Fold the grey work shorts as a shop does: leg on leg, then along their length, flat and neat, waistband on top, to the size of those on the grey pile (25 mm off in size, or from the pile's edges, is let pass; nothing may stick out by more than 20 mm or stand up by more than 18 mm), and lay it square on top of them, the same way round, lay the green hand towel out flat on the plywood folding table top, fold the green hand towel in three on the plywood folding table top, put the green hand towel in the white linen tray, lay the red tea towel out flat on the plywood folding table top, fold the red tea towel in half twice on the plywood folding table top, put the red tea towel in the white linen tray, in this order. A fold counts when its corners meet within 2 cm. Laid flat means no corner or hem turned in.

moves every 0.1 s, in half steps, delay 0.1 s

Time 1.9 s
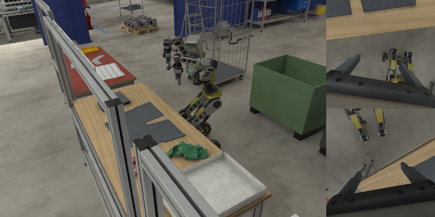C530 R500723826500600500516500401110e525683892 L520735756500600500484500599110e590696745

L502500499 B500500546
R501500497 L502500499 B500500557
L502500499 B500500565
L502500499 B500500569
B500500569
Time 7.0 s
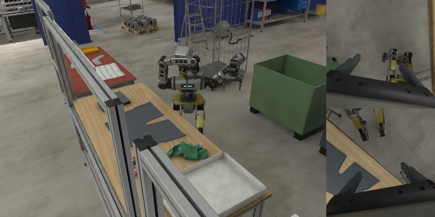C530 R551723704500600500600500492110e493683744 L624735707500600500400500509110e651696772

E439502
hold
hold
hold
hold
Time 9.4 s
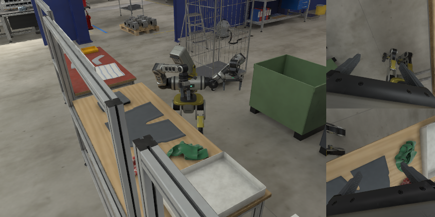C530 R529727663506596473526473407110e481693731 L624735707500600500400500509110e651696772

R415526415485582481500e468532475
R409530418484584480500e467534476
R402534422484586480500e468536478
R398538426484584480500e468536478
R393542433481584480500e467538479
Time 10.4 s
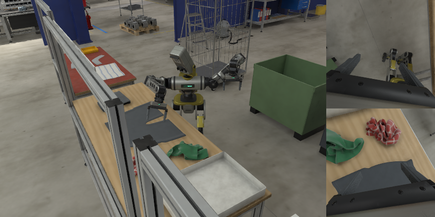C530 R476747626480586452407468483110e464713720 L624735707500600500400500509110e651696772

R396544477476564486500e473536495
R400544484476558489500e476534495
R408540490476554492500e477532496
R415536494478548494500
R422532499480542494500
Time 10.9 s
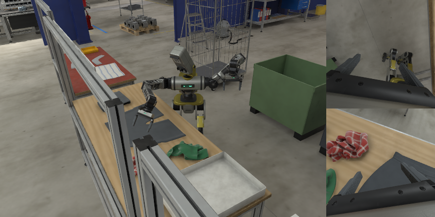C530 R445760621459578453414484549110e457723718 L624735707500600500400500509110e651696772

R431530502482536495500
R440526504483532497500
R450522503485526498500
R462516503489520500500
R470512503492514500500
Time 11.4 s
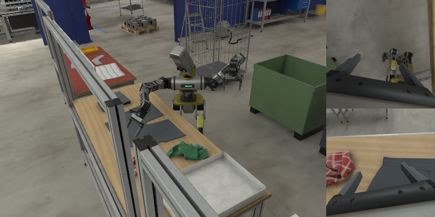C530 R428768621447572455433497574110e453729718 L624735707500600500400500509110e651696772

R480508502494510500500e493514501
R490504501
hold
R500500500500500500500
hold
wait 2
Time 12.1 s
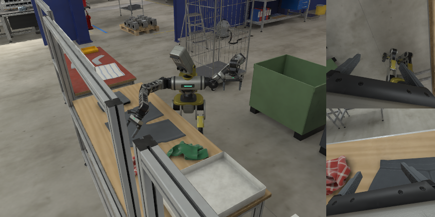C530 R424769622445571456438500578110e452731718 L624735707500600500400500509110e651696772

L503502494496498498500
L510508485490496498500
L522514474482496498500e509510513
L531516463473494495500e511512520
L537516452463492493500e515518522
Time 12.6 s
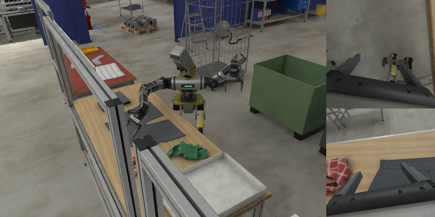C530 R424769622445571456438500578110e452731718 L626737703501600492400502506110e652697773

L540516443458494493500e519524526
L542512436452498493500e520528528
L538506432448502491500e523534528
L531498430444506490500e523538528
L517490433441512492500e523540528
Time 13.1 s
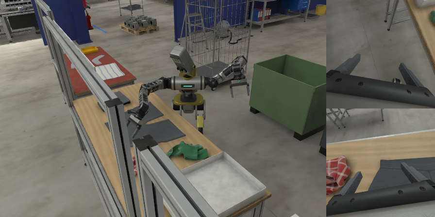C530 R424769622445571456438500578110e452731718 L638740685509585449401511500110e657704780

L499484438439522491500e523544525
L484488444444530487500
L469496452451536480500
L457504463458538476500
L446510477463540477500
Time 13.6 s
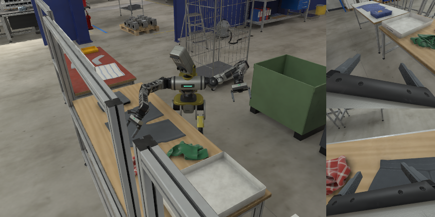C530 R424769622445571456438500578110e452731718 L636738671500552414404525515110e664716784

L437510488467542479500
L432510495471540481500
L432510503475536482500
L437508509479530487500
L450504511483524491500
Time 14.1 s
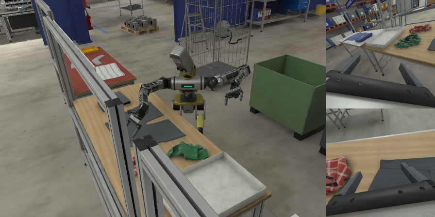C530 R424769622445571456438500578110e452731718 L617741668471525408423552538110e668726782

L466504510489518494500
L481504506494510497500
L493502501499504499500
hold
hold
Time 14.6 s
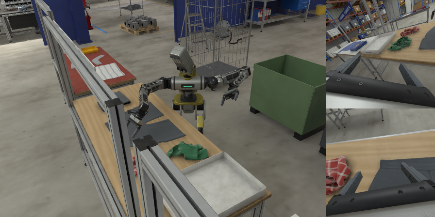C530 R424769622445571456438500578110e452731718 L610742670461520410430558543110e669729781

hold
hold
L501498499499500501500
L500494494496502501500
L499488487492504500500
L499484482489506500500
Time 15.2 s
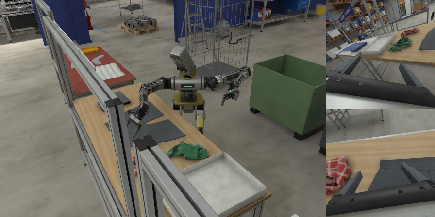C530 R424769622445571456438500578110e452731718 L610741669460517410431559542110e669730780

L501480477483508499500
L500478473480510499500
L495476469477512499500
L491476464473512498500
L486476461470514495500
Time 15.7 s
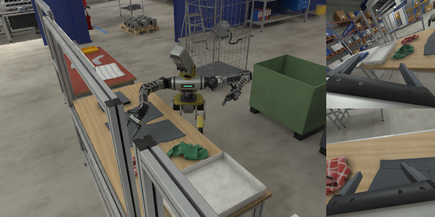C530 R424769622445571456438500578110e452731718 L609735662452502412435566537110e671737774

L479478460469516493500
R500500500 L470482457469518490500
L459488456466518488500
L445494458465520483500
L431498461464524479500
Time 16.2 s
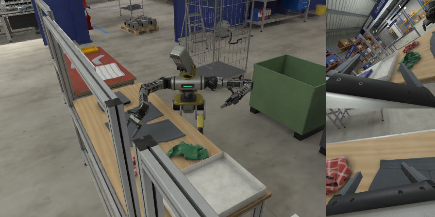C530 R424769622445571456438500578110e452731718 L602731651439483422445580525110e671750756

L415508464463526475500e465524410
L399518471461528470500e458516411
L385524479462530468500e449510410
R500500500 L376532487462530462500
L371540494460532458500
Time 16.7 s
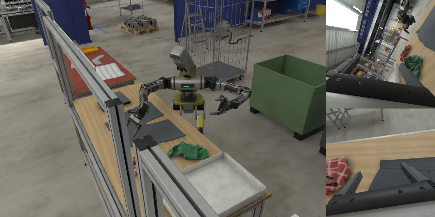C530 R424769622445571456438500578110e452731718 L573735642414479453476597501110e660756731

L370548501459534453500
L372556510459536450500
L381562516459536448500
L395566516459536445500
L410566515461536443500
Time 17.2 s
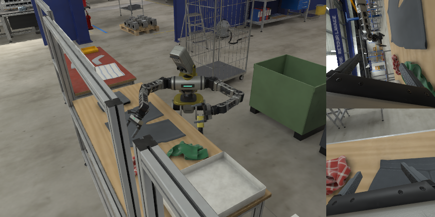C530 R424769622445571456438500578110e452731718 L541748644401507485512594467110e638751710

L426564512462534442500
L443560509462530442500
L460552504464528444500
L475544496466526446500
L486534491468522448500
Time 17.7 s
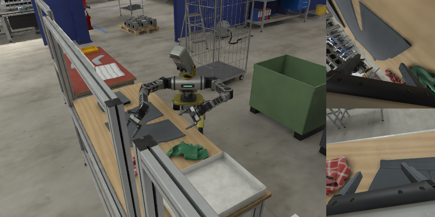C530 R424769622445571456438500578110e452731718 L522766646421561503539555426110e614739700

L496522490471518451500
L502510487475514455500
L506504486476512460500
L508498488480510464500
L508494488484506471500
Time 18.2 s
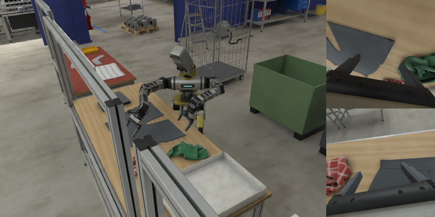C530 R424769622445571456438500578110e452731718 L522770643454589493542515410110e596728700

L506494489488504478500
L506494492491504484500
L503496497495502491500
L501498499497500497500
hold
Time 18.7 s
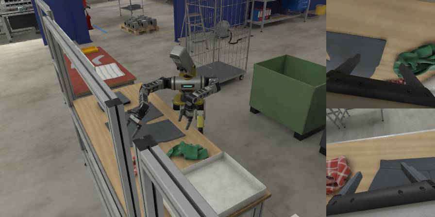C530 R424769622445571456438500578110e452731718 L523769641468594487540500408110e589724702

L500500500
hold
R500502500500500500487 L500500500500500500485
R494514497 L497516500
R488528492500502500477 L496534498500500500485
R483538488 L496544498
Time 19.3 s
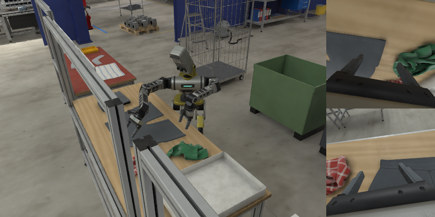C530 R424770621445571456438500578097e452732718 L523770641469594486540500408095e589724701

R483540488499502501487 L496544498500500500485
R483538488499504501500 L494544500
R483536488499502501488 L494544500500500500485
R483538488499502501500 L496544498
R483536488 L494542497
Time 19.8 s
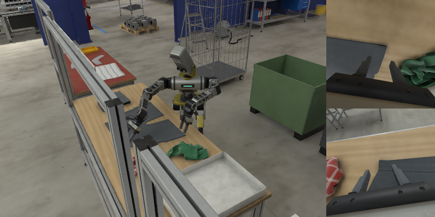C530 R419781618443570457440500580060e457740714 L522782641469594486540500408050e589730700

R490524493 L496528498
R496508498 L500510500
R500500500
hold
hold
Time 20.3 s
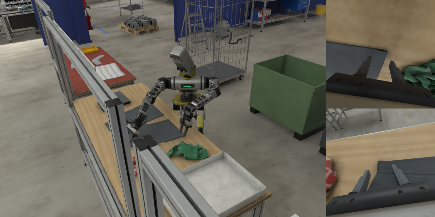C530 R417786617443570457440500580060e462746711 L521789640469594486540500408050e589733699

L500502500
L500504500
L500506500
L500506500
L500506500
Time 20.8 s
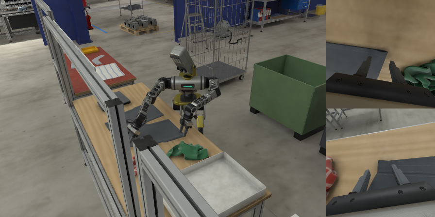C530 R417786617442570457440500580060e463746711 L521789640469594486540500408050e589733699

L500506500
L499508499
L499508499
L500506500
L500506500
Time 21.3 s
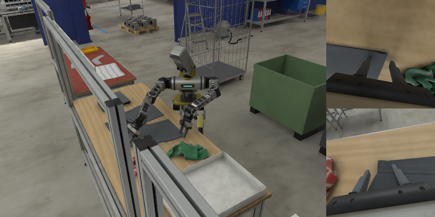C530 R417786617442570457440500580060e463746711 L521791640469594486540500408050e589734699

L500506500
L500506500
L500506500
L500508500
L500510500
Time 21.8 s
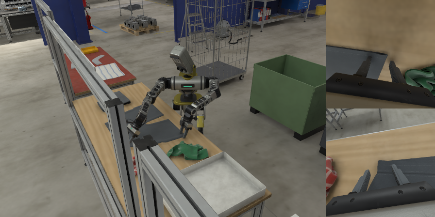C530 R417786617442570457440500580060e463746711 L521793640469594486540500408050e589735699

L500512500
L500500500
hold
hold
hold
hold
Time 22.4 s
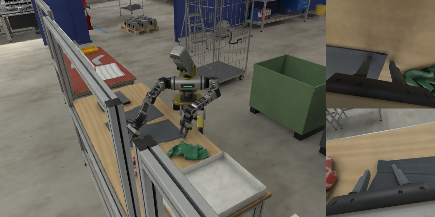C530 R417786617442570457440500580060e463746711 L521793640469594486540500408050e589735699

hold
L499502501
L499504501
L500506500
hold
L499508501501500499495
L498508504
L497508506500500500490
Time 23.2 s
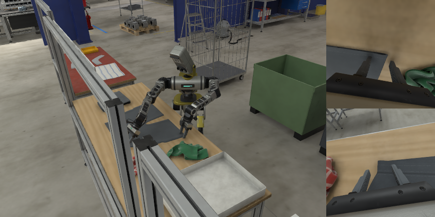C530 R417786617442570457440500580060e463746711 L521793641469594487540500408045e589735699

L498508504
L498508504500500500495
L497508506
L498508504499502499493
L498508507
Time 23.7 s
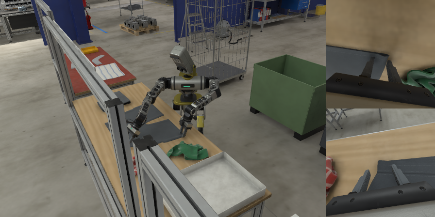C530 R417786617442570457440500580060e463746711 L520793642468594487540501408028e590735699

L498510504501500499496
L498510504
L498508504500500500494
L498508507
L498508504499500499495
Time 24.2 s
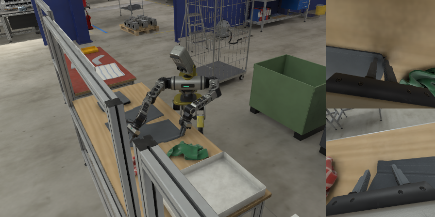C530 R417786617442570457440500580060e463746711 L520793643468594487540500408018e590734699

L498508507
L500510506501500499495
L500510506
L498508504501500499497
L498510507
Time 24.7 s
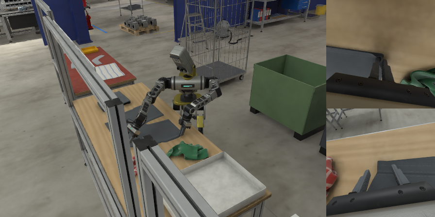C530 R417786617442570457440500580060e463746711 L519793644468594486540500408005e591734699

L498510507
L498510507
L498510507
hold
hold
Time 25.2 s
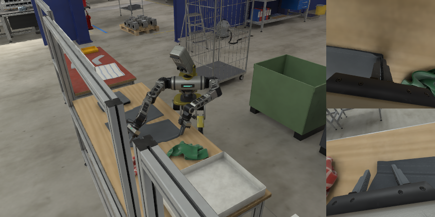C530 R417786617442570457440500580060e463746711 L519793646468594486540500408004e591733699

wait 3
R500502500
R500506500
R500508500
R500510500
R500510500
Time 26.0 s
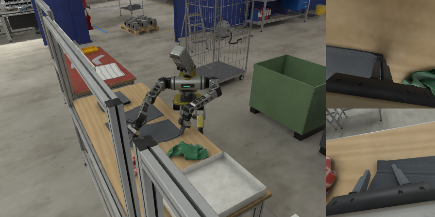C530 R417787617442570457440500580060e462746711 L519793645468594486540500408004e591733699

R500510500
R500510500
R500510500
R500510500
R500508500
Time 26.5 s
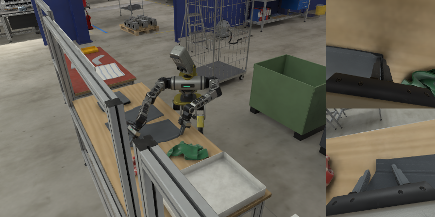C530 R417789617442570457440500580060e461747711 L519793646468594486540500408004e591733699

R500508500
R500510500
R500510500
R500510500
R500510500
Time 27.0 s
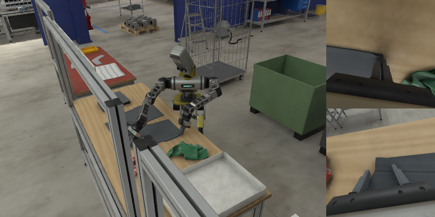C530 R417792617442569457440500580060e461748711 L519793646468594486540500408004e591733699

R503512500
R503516500
R499502499500500500500 L499502499500500500500
R500502500
R500504500500500497500
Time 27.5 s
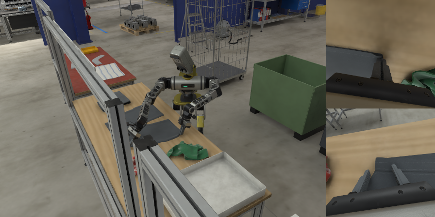C530 R417792617441569457440499580060e461748712 L519793645468594486540500408004e591733699

L500502500
hold
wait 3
R501506499
hold
R500508500500500497495
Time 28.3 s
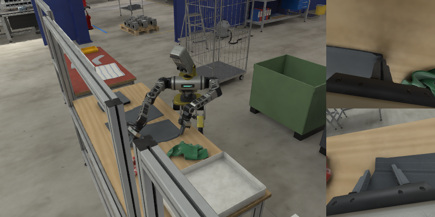C530 R417792617442569457440500580060e461748712 L519793645468594486540500408003e591733699

hold
R500508503501500499492
R498508504
R498508504499500499496
R497508506
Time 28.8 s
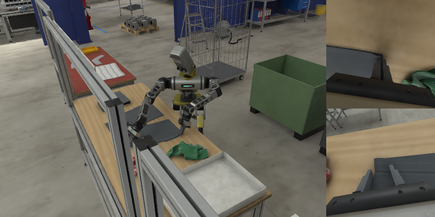C530 R417792618442569457440500580047e460747712 L519793645468594486540500408004e591733699

R497508503500500497495
R496508504
R498510504501500499494
R497510506
R496510504501500499496
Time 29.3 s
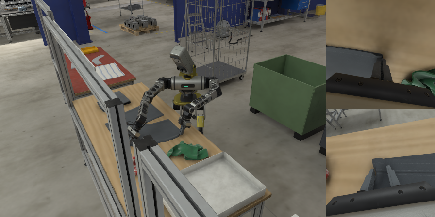C530 R416792619442569457440500580033e456746713 L519792646468594486540500408003e591733699

R494508505
R496508504500500497494
R494508505
R496508504500500500495
R494508505
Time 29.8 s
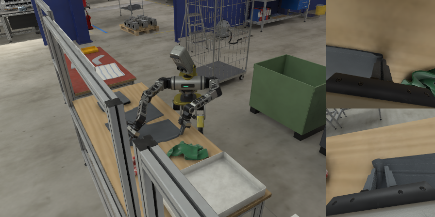C530 R415792620443570457440501580023e454745715 L519793645468594486540500408004e591733699

R496508504501500499495
R496510507
R494508505501500499494
R494508505
R494510505500502500497
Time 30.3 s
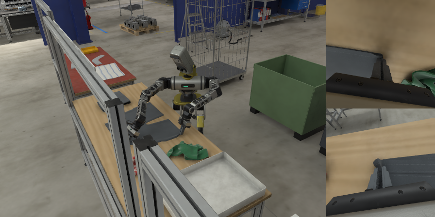C530 R415792621442569457440500580009e451744716 L519792646468594486540500408004e591733699

R493508507
R493508507501500499500
R493508507
R493508507
hold
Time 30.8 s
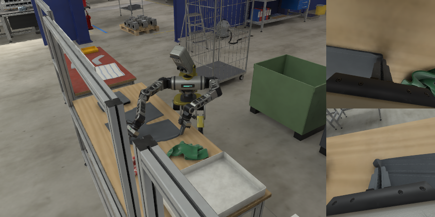C530 R414792622443569456440501580006e449743717 L519792646468594486540500408004e591733699

R496510504
hold
hold
hold
R494492505501500501500 L499482501
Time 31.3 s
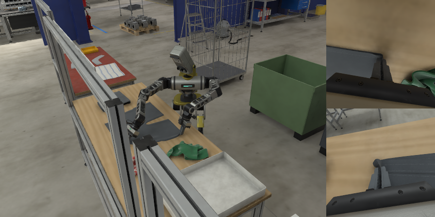C530 R414792622443569456440501580006e449743718 L519793645468594486540500408004e591733699

R494474508500500506500 L497462506
R494462511497498506490 L497452508
R495462513497498506500 L495454510
R494464514497498506500 L494456511
R495464515497498506500 L492456512
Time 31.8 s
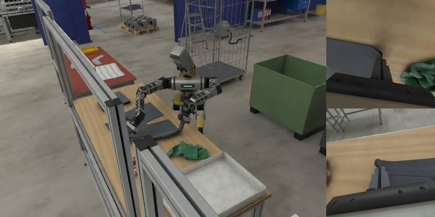C530 R413784625440566454439500579004e444738721 L518782647468594486540500408003e591728700

R492466518497496506500 L491456514
R491468519497494506500 L490456515
R489470524496496504500 L491458517
R489470527496496504500 L489460518
R488472528494494505500 L487460521
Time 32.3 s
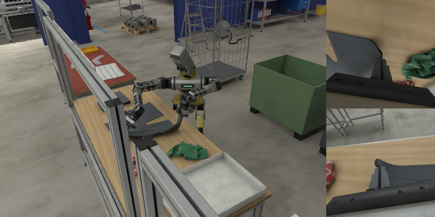C530 R411775631439561450436499577004e437732729 L515770652468594486540500408003e591722702

R488474528494494505500 L485462522
R488476531497496506500 L486462524
R486478532497496506500 L486464524
R486480532496494504500 L484464523501500499500
R486482532496494504500 L484466526503498497500
